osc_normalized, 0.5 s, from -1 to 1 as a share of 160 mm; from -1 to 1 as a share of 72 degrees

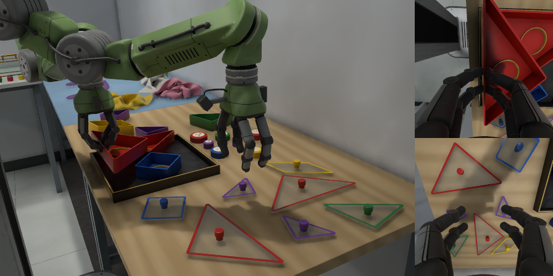R 411 -455 135, 0 0 -100, 0 100 0, 64, tips 18 -40 147, 18 40 147, -18 40 147, -18 -40 147. L 187 -127 95, 0 1 -100, 100 1 0, 0, tips 18 6 146, 18 -6 146, -18 -5 145, -18 7 146. Base. Camera 57 -1049 444, 39 84 -36, 90 -44 -5

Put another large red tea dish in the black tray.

[0.000, 0.002, 0.001, 0.000, 0.000, 0.000, -0.03, 0.000, 0.000, 0.000, 0.000, 0.000, 0.000, 0.000, 0.000, 0.000, 0.000, 0.000, 0.000, -0.005, -0.010, -0.008, 0.000, 0.000, 0.000, 1.00, 0.000, 0.000, 0.000, 0.000, -0.001, 0.007, 0.000, -0.004, 0.006, 0.000, -0.006, -0.004, 0.000, 0.000, 0.000]
